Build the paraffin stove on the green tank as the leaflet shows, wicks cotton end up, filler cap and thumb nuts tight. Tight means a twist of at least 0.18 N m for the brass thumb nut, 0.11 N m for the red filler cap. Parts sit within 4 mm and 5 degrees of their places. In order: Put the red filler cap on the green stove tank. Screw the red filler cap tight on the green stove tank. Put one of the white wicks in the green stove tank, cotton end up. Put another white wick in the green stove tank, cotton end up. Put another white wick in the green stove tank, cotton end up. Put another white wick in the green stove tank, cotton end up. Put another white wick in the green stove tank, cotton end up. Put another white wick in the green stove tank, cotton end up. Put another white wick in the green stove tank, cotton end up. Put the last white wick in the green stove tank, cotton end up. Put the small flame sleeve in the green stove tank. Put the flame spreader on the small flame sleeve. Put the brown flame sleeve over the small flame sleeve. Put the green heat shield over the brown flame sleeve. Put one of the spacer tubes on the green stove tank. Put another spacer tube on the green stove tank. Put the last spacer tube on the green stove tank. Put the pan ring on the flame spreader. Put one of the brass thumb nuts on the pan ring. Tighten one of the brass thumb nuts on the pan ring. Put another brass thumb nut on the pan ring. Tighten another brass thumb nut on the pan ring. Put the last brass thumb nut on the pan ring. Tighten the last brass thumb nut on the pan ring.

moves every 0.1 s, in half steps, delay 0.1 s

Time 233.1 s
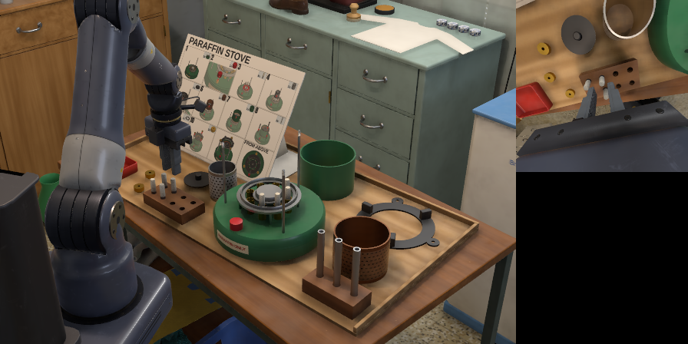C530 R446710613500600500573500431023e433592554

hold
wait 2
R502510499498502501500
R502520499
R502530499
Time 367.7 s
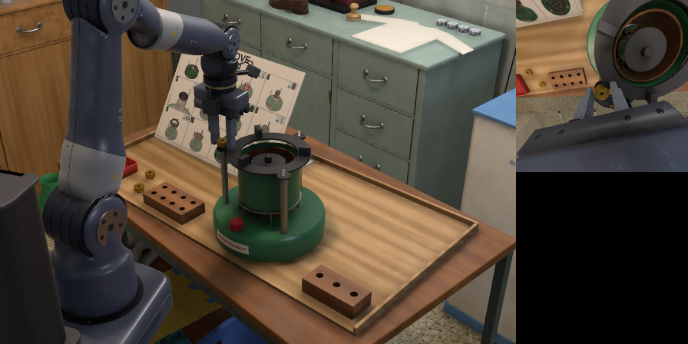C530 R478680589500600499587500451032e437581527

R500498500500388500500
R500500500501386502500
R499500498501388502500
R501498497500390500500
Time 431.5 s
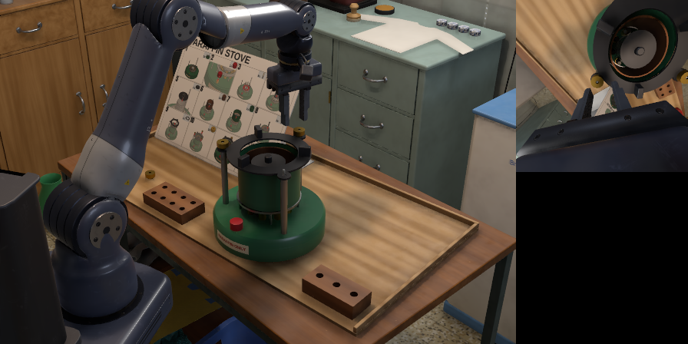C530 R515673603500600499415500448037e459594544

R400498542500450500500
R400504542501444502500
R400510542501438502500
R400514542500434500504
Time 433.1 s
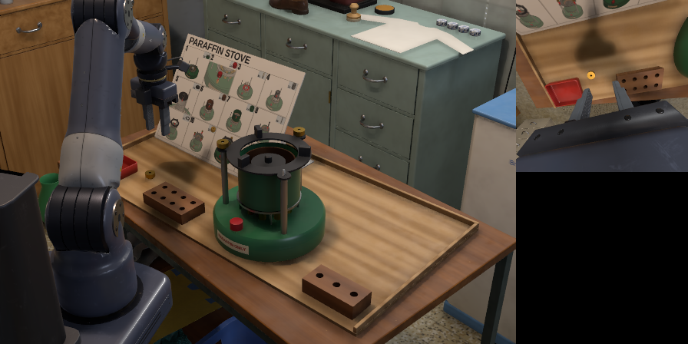C530 R433702639500600499586499448041e427602568

R472584511502460499500
R485574505501470502500
R494554500501482502500
R499532498500490500500
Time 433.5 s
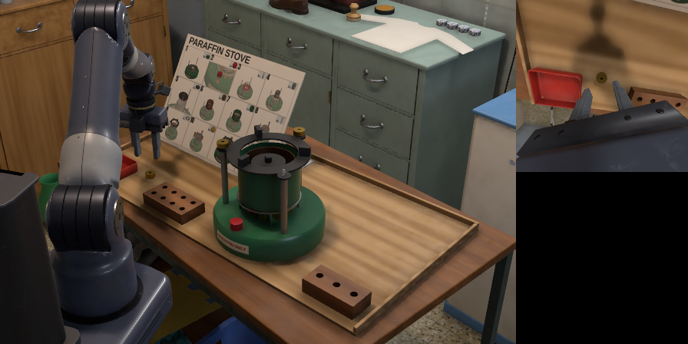C530 R428718642500600500596499472041e425608574

R501512497
hold
hold
hold
hold
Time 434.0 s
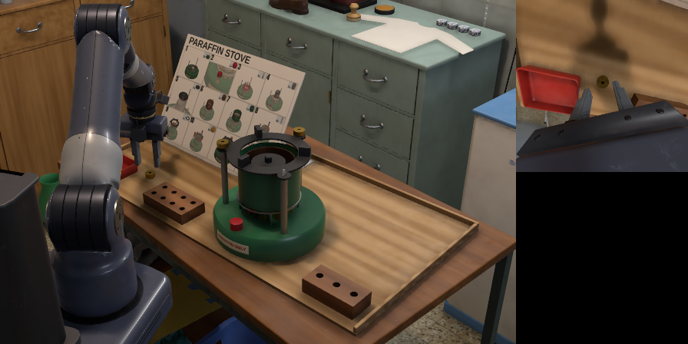C530 R427722642500600499597499477041e425611576

hold
hold
R503498497
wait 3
R502508499
R504520499
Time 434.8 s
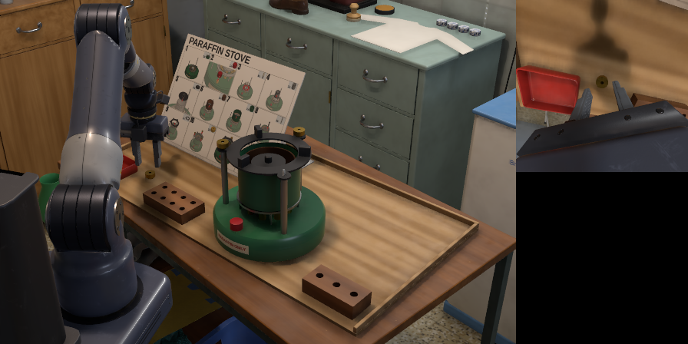C530 R428723642500600499597499477041e425610576

R504530499503500501500
R504534499
R502528499
R502518499
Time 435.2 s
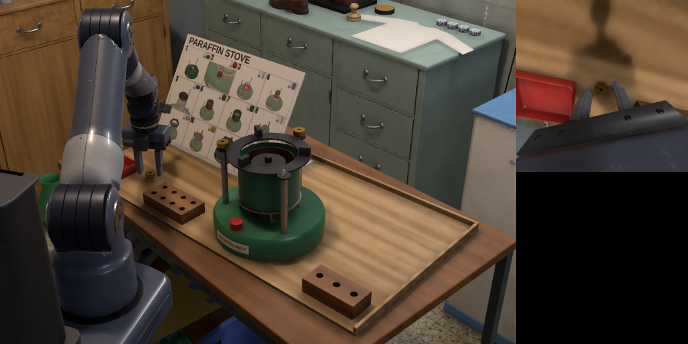C530 R428730642500600500597500477041e426614579

hold
hold
R499498498500500500460
hold
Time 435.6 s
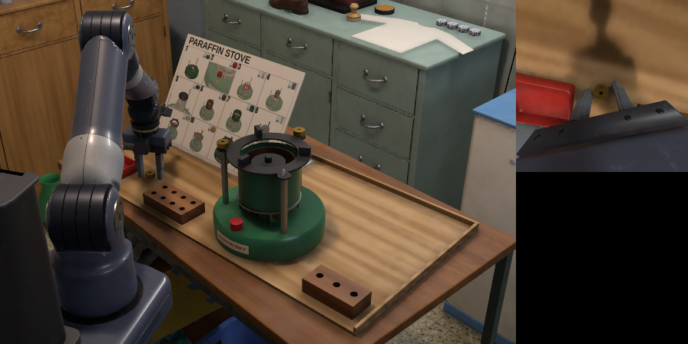C530 R428731642500600500597500477039e426615580

hold
R501498497
hold
hold
hold
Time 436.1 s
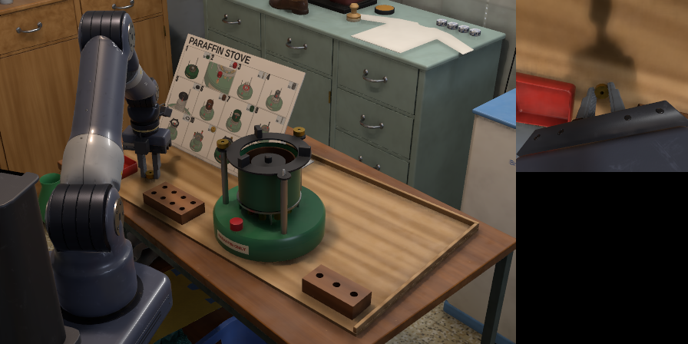C530 R428731642500600500597500477024e426615580

hold
R501482497500498500500
R503460495500494500500
R509432489500486500500
R517410482500476500500
R528404470500468500500
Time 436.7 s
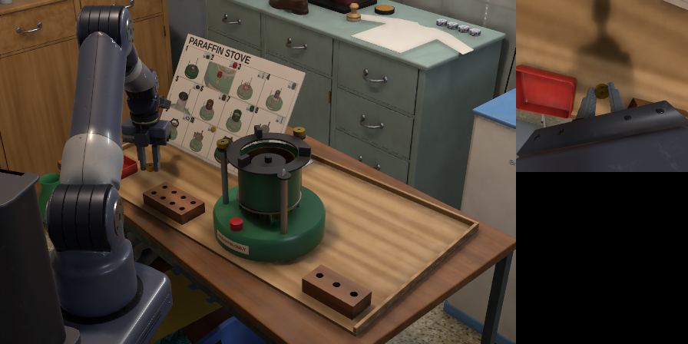C530 R430721641500600500599500484024e426607573

R539406458500464500500
R549416449500460500500
R555422443499454498500
R560428437499452498500
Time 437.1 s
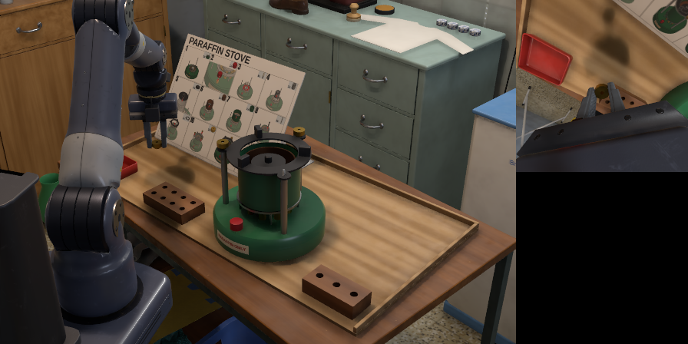C530 R439701632500600501599500514024e430595559

R562432436498450501500
R565438433498446501500
R567444433499446498500
R568448430499446498500
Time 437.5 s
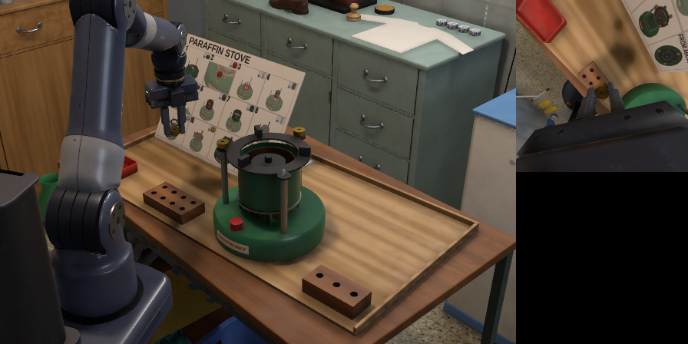C530 R452687618499600500586500551024e434586544

R569450428499444498500
R571452427499442498500
R569454428499444498500
R572458429499444498500
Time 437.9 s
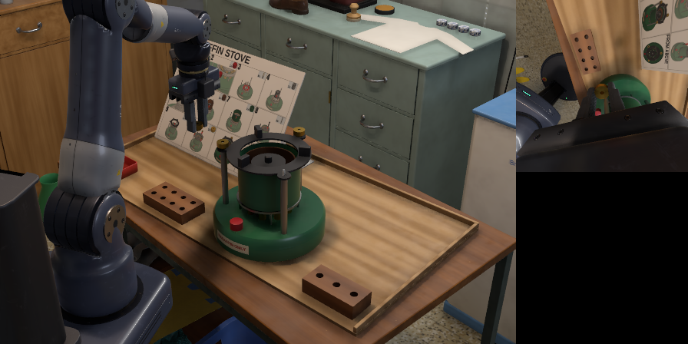C530 R466677604500600500561500579024e435583533

R573462426497444499500
R574464424498446501500
R574466424500450500500
R576470423499452498500
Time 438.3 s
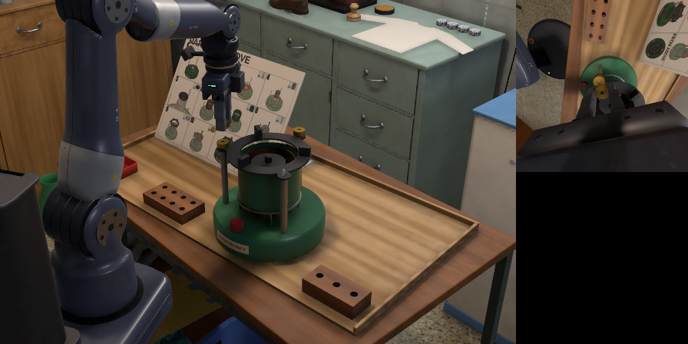C530 R481669588500600500524500597024e435580523

R576474423499454498500
R577482425499458498500
R576490423499462498500
R569504432499470498500
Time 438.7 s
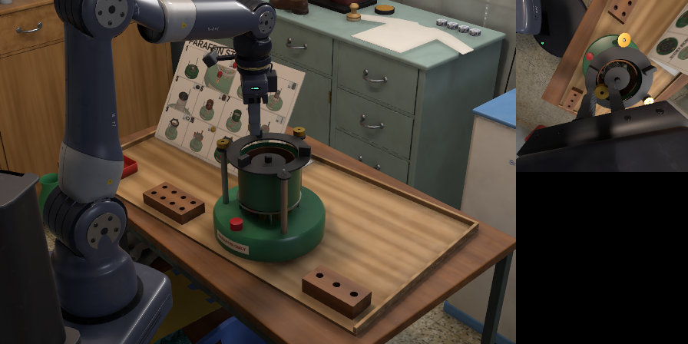C530 R498663571500600500490500599024e437579518

R555516447497478499500
R533524466497484499500
R514524485500490500500
R505512496
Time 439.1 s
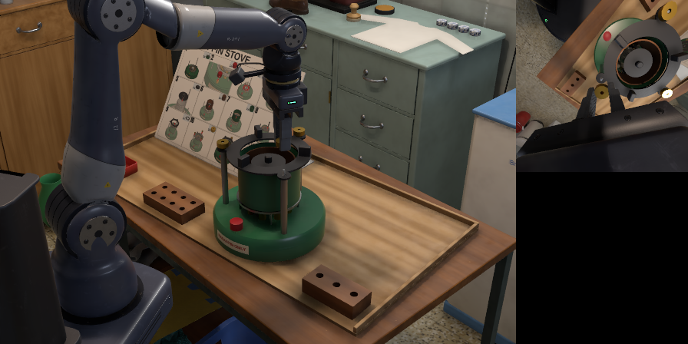C530 R509666559500600500471500596024e441580517

R502504499
hold
hold
hold
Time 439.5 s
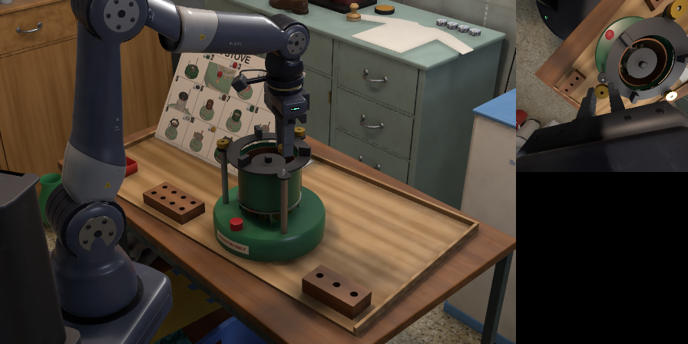C530 R510668558500600500470500595024e442580517

hold
hold
R499500503
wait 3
R498512501
R498526501
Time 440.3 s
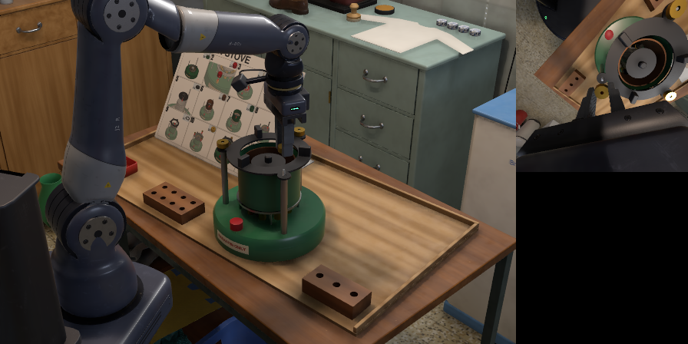C530 R510668559500600500470500595024e442580518

R498534501499502498500
R498534501
R499530503
R500526500
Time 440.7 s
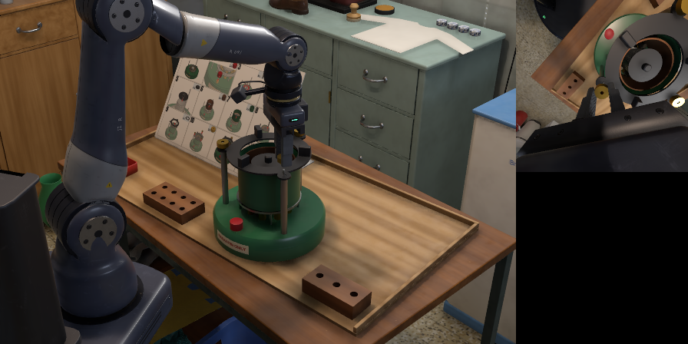C530 R510675559500600499470501596024e444581519

R500520500
R499516498
R499516498
hold
